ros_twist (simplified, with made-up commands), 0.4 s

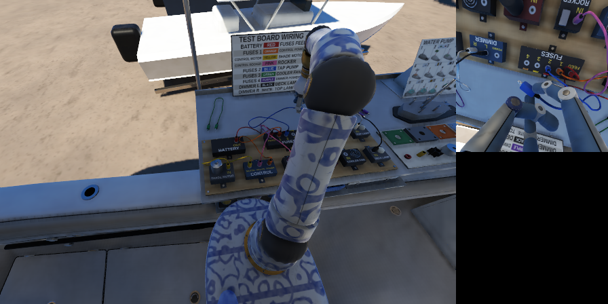R 508 -234 187, -3 -15 -99, 31 94 -15, 19, tips 0 28 100, 12 3 144, -12 2 144. Base. Head -8 55. Camera 12 142 649, 57 -8 -82, -14 -99 0

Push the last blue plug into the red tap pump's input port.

twist: {linear: {x: -0.231, y: -0.079, z: -0.030}, angular: {x: 0.73, y: -0.39, z: -0.75}}
gripper: {position: 0.004}
thumb: {thumb_x: 0.000, thumb_y: 0.000, thumb_z: 0.000}
index: {index_x: 0.000, index_y: 0.000, index_z: 0.000}
middle: {middle_x: 0.000, middle_y: 0.000, middle_z: 0.000}
cmd_vel: {linear: {x: 0.000, y: 0.000}, angular: {z: 0.000}}
head: {pan: 0.00, tilt: 0.00}
